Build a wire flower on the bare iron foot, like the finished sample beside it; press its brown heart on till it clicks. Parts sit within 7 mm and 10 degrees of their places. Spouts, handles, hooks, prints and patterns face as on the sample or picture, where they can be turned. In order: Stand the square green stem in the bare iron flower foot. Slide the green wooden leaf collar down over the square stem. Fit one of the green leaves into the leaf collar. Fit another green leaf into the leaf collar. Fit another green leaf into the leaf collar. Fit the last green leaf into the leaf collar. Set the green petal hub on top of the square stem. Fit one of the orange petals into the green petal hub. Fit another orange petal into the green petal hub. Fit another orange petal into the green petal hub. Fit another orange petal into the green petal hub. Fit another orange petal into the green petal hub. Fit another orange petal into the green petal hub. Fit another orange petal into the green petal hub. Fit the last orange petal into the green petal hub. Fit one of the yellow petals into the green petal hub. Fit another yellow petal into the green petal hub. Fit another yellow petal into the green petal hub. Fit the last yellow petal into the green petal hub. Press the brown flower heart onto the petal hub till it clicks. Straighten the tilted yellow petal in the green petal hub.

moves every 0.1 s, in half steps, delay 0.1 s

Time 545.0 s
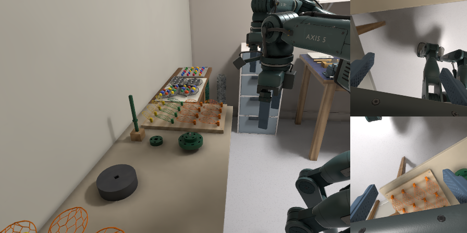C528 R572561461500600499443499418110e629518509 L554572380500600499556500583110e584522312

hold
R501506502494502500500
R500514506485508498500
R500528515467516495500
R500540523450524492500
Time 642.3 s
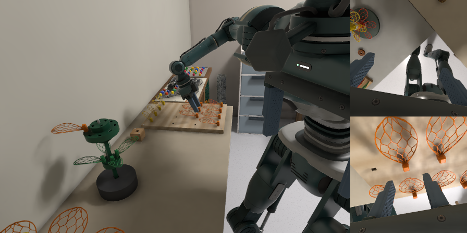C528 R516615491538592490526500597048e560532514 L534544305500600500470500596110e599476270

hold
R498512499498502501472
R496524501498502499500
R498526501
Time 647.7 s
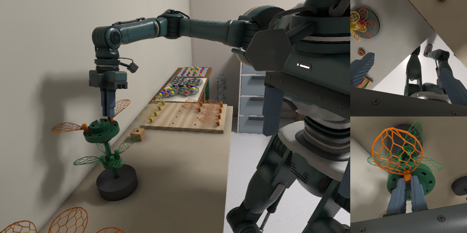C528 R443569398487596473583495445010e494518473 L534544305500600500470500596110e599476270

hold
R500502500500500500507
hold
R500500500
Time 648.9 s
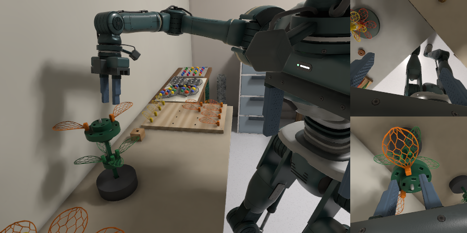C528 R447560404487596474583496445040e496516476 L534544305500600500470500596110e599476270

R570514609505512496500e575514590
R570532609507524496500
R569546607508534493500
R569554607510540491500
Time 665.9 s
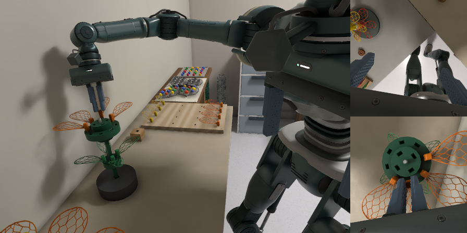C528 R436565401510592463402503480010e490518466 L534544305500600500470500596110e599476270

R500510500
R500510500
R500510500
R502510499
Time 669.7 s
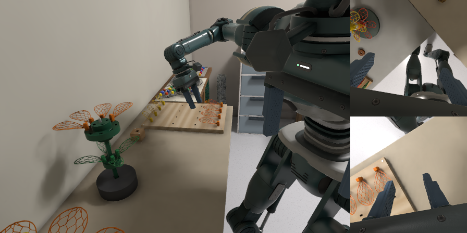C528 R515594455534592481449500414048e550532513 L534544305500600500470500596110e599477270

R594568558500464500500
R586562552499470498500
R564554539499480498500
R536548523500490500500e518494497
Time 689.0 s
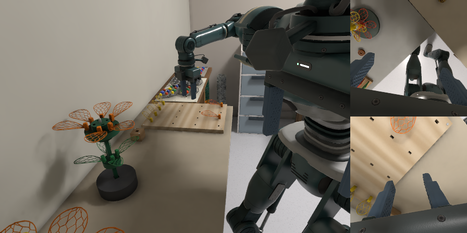C528 R508593476501600501558500418048e567529514 L534544305500600500470500596110e599476271

R591550596501568496500e619486467
R593546596501564498500e613488458
R592544594501560498500
R595540589499554498500e567458459
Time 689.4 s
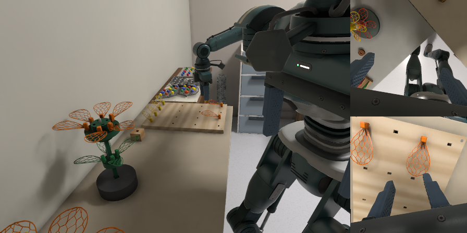C528 R530604498504600500506500400048e598526505 L534544305500600500470500596110e599476271

R594536585499548498500e538426468
R585530577501540498500e511420480
R566524562502528499500e491432490
R540528536500516500500e476454503
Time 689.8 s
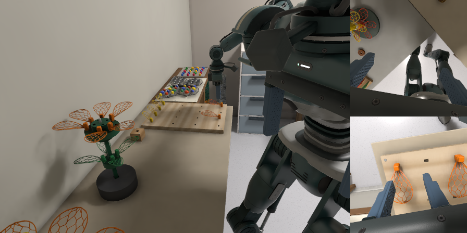C528 R548611514505600499477500403048e602511500 L534544305500600500470500596110e599476271

R516532512e468478512
R502522501e476492511
hold
hold
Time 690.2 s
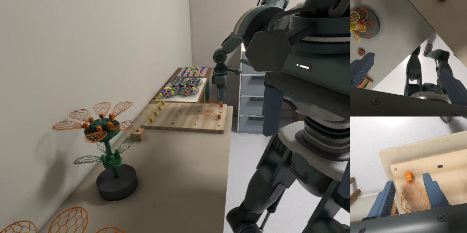C528 R550616516505600498474500403048e598508502 L534544305500600500470500596110e599476271

hold
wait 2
R498500499
hold
hold
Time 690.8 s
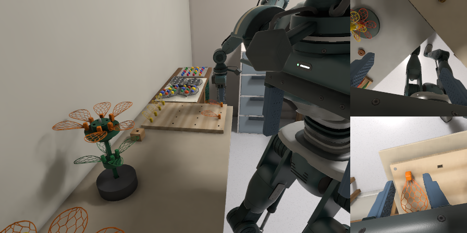C528 R549615516505600498474500403048e598508502 L534544305500600500470500596110e599476271

hold
R500514500500502500471e481496508
R500526500498502499500e467494516
R500528500e465496517
R501524502e470498513
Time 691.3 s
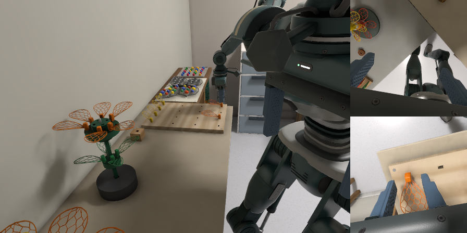C528 R549619516506600497473499404033e593508504 L534544305500600500470500596110e599476271

R500520500e476498509
R500516500500500500488e478498509
R500510500e489500505
Re494498502
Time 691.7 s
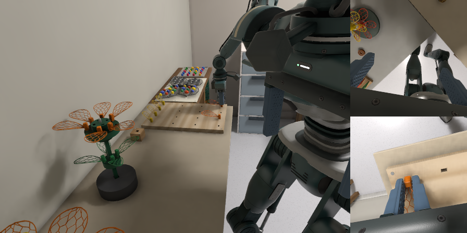C528 R549623516506600498473499404011e589507506 L534544305500600500470500596110e599476271

hold
R499500498
R499482498
R496462495
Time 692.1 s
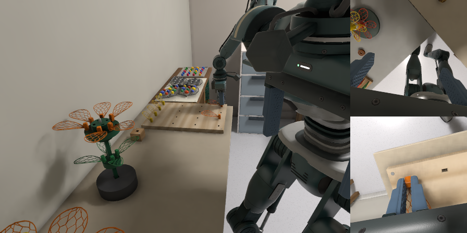C528 R549622516506600498473499404010e589506505 L534544305500600500470500596110e599476271

R479458479500498500500
R458468458500494500500
R430470433498486501500
R414464415498482501500e465502515
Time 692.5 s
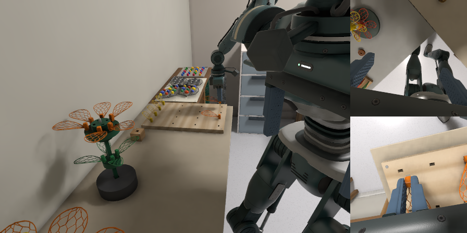C528 R543614510506600498476499403010e586502505 L534544305500600500470500596110e599476271

R410456406501480502500e459510516
R410452406501478502500e454514520
R411446405501476502500e446522520
R414442407499474502500e442530521
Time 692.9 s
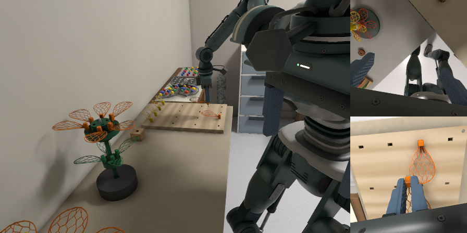C528 R526606493506600499490499401010e579504508 L534544305500600500470500596110e599476271

R416438408499472502500e429540521
R416436408499472502500
R416434406499470502500
R418432407499470502500
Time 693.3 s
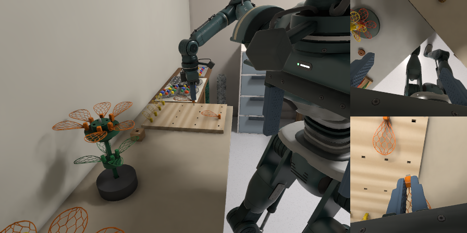C528 R506591471504600500513499401010e559515513 L534544305500600500470500596110e599476271

R421430409499470502500
R421430409499470502500
R420430407499468502500
R420430405498468501500
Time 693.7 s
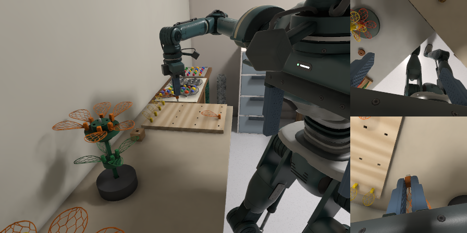C528 R492578454503600501532500405010e539526511 L534544305500600500470500596110e599476271

R422432404500468500500e360546416
R422434404501470502500e377508407
R421436402499470502500e394470404
R420440400499470502500e414442407 Le500500500
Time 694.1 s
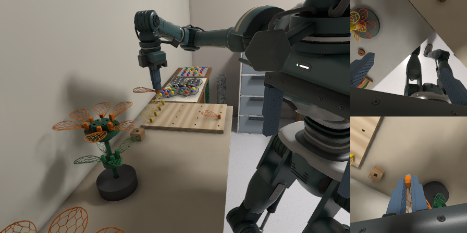C528 R473561432502600501555499417010e504533489 L534544305500600500470500596110e599476271

R418448399501472502500e430426406
R416458398501472502500e444420402
R413474396499474502500e454428395
R408490394499476502500e459454383
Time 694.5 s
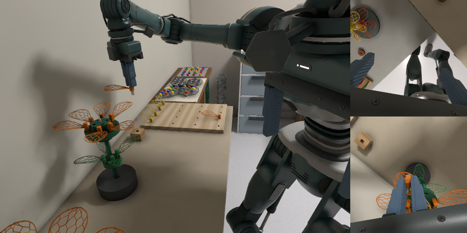C528 R456550410502600501572500430010e491518467 L534544305500600500470500596110e599476271

R409514398499478502500e466486379
R413536405499480502500
R430552427499486502500
R450558450499490502500
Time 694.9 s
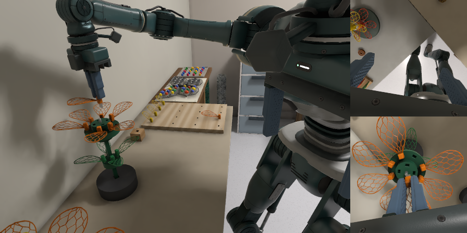C528 R438553389501600501581500442010e485517441 L534544305500600500470500596110e599476271

R472558475
R489552493
R497532503
hold
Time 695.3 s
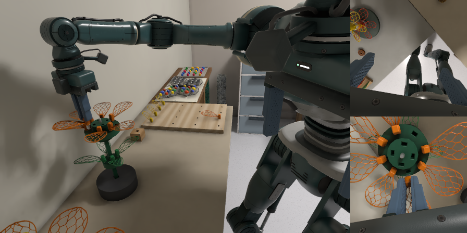C528 R433563384500600500583500444010e484521436 L534544305500600500470500596110e599476271

hold
hold
R500504500499500498500
R500508500498498494500
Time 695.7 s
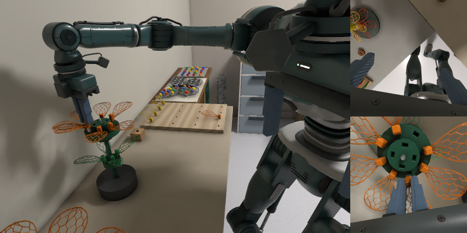C528 R433565385500600500583500444010e484522437 L534544305500600500470500596110e599476271

R500510500496498495500
R500510500
R500510500
R500510500
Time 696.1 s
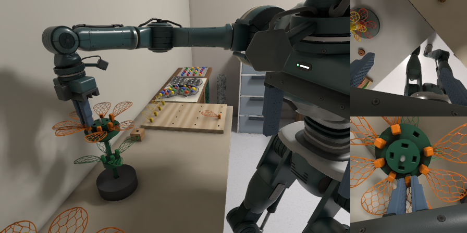C528 R433567384502600498583497445010e484523437 L534544305500600500470500596110e599476271

R500510500
R500512500
R500512500
R500512500
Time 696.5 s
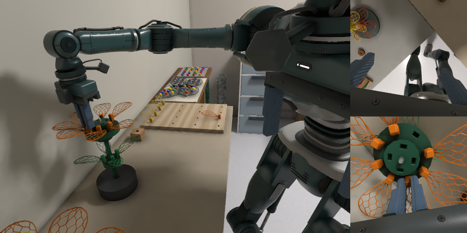C528 R433569384502600498583497445010e484524437 L534544305500600500470500596110e599476271

R500508500
hold
hold
R500504500502500499507
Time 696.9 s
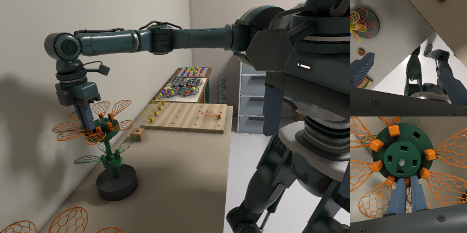C528 R433570384502600498583497445010e484525437 L534544305500600500470500596110e599476271

hold
hold
R500498500
R500486500
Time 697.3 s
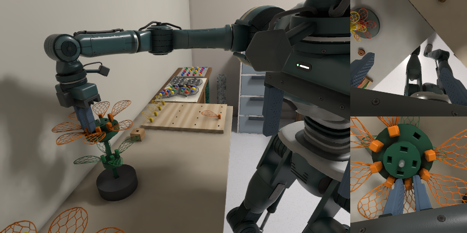C528 R433571384502600499583498445017e484525437 L534544305500600500470500596110e599476271

R500466500
R509456508500500500531e504476513
R524458524e503478537
R545466547e508484575
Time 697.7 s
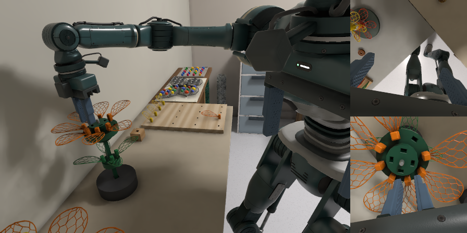C528 R435563386502600499583498445029e484521440 L534544305500600500470500596110e599476271

R571472571501502498500e517492608
R589480590503510497500e525500620
R597492596505526494500e535506619
R599504596507540494500e543508610
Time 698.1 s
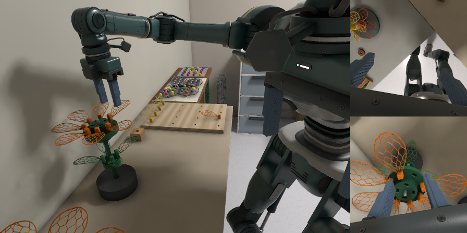C528 R452559404504600501578498438048e490520464 L534544305500600500470500596110e599476271

R599514596508550491500e552510606
R601522595507556489500e559516599
R601530595507562489500e568520597
R601534593509566487500e577516592
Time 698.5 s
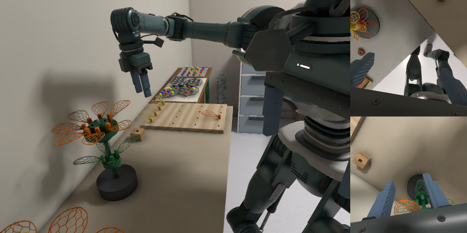C528 R473563423510599503548498412048e502523486 L534544305500600500470500596110e599476271

R600538591506566486500
R598540590504564484500
R599544589504562484500
R597546588504558484500
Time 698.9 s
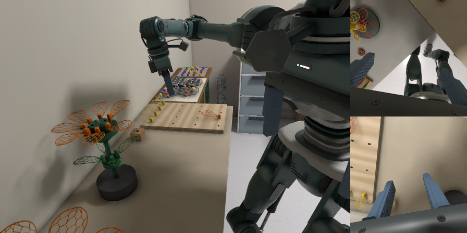C528 R494572442521598500504499400048e524528504 L534544305500600500470500596110e599476271

R596546586501550483500
R596548584500538485500
R596550584498522486500e646504528
R594554585499510488500e639502513
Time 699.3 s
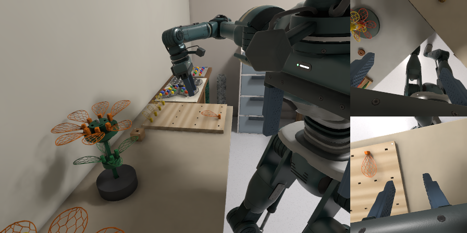C528 R515582460530595492475499403048e554529514 L534544305500600500470500596110e599476271

R591558583499502488500e634494500
R589564582499500490500e617488488
R583572577500500492500e597484482
R569580565e568486482
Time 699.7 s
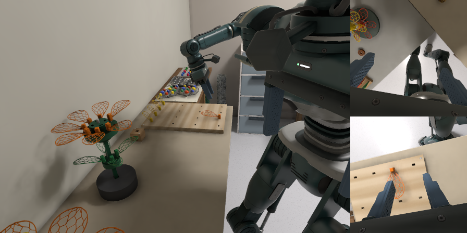C528 R534596477537592489474500404048e580527512 L534544305500600500470500596110e599476271

R552588549501498498500e533494490
R532582530499498498500e504504499
R512562513
R501538502
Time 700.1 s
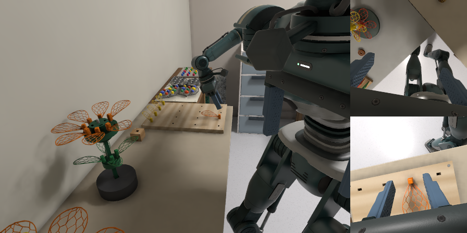C528 R542612484538592489474499403048e584527511 L534544305500600500470500596110e599476271

hold
hold
hold
R500500500
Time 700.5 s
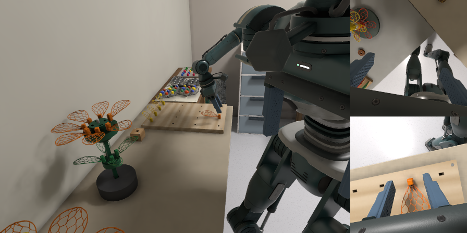C528 R541615484538592489474500403048e582527511 L534544305500600500470500596110e599476271

R500502500500500500471
R500512500
R500522500
R500526500498502501500
R500522500
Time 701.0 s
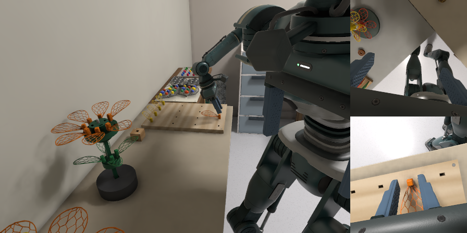C528 R541618484538592489474499403023e580528512 L534544305500600500470500596110e599476271

R499520498
R500518500500500500489
R500510500
hold
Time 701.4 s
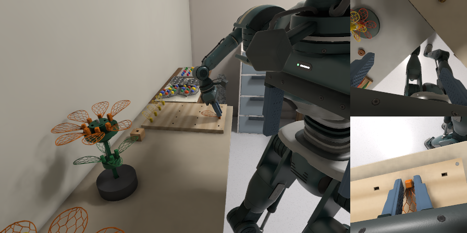C528 R541622484538592488473499404012e577528512 L534544305500600500470500596110e599476271

hold
R500496500
R500480500e517502495
R497462497500498500500
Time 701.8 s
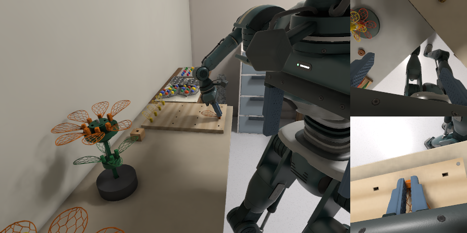C528 R541622484538592488473499404010e578528512 L534544305500600500470500596110e599476271

R482460480500488500500
R462466463500474500500
R437468442500454500500
R420462426500436500500e365518511
